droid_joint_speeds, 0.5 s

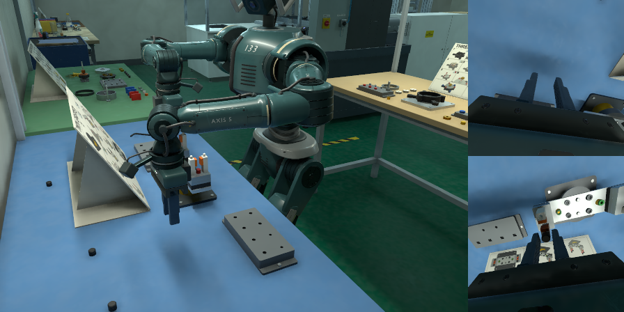R joints 92 1 -86 88 -88 94 87, 395 86 162, 0 0 -100, -1 100 0, 23. L joints 92 63 -97 81 91 -85 19, 497 426 109, 0 1 -100, 2 -100 -1, 32. Torso joints 423. Base. Camera 660 1094 556, -38 -82 -42, -91 42 1

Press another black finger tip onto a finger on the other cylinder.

[0.07, 0.03, 0.06, 0.01, 0.07, 0.07, 0.00, 0.79, -0.14, 0.05, 0.08, -0.14, -0.25, 0.58, 0.13, 0.71, 0.000, 0.000, 0.000, 0.000]
